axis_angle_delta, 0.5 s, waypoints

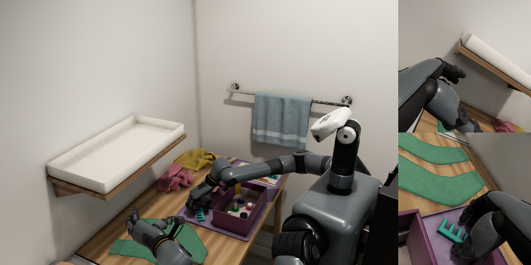R 606 0 36, 0 0 -100, 64 77 0, 41, tips 17 18 124, 26 75 125, 6 76 124, -13 40 67. L 457 359 311, 57 -77 -28, -81 -57 -10, 96, tips 17 13 122, 29 -106 123, 6 -107 125, -18 -107 121. Base. Camera -204 837 974, 62 -65 -43, -74 -67 -4

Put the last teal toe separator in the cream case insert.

right position: 0.0 0.0 -1.2; rotation: 0.51 -0.72 0.47 0.1; gripper: 3.2; thumb: 0.0 0.6 0.0; index: 0.0 -0.5 0.0; middle: 0.0 -0.5 0.0; ring: 0.0 0.0 -0.1
left position: 0.0 0.0 0.0
base: 0.0 0.0 0.0
